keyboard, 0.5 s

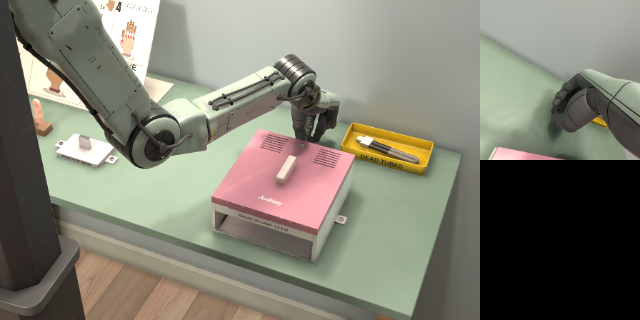R 166 976 1259, 1 100 0, 57 0 82, 18, tips 19 34 148, 31 71 150, 8 73 149, -13 49 74. Base. Camera 1017, 1 64 77, 100 -1 0

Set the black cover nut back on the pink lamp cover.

> r67 s1 q20 x15 thumb 1 3 -1 index -1 -2 -1 middle 1 -2 0 ring 0 2 -5
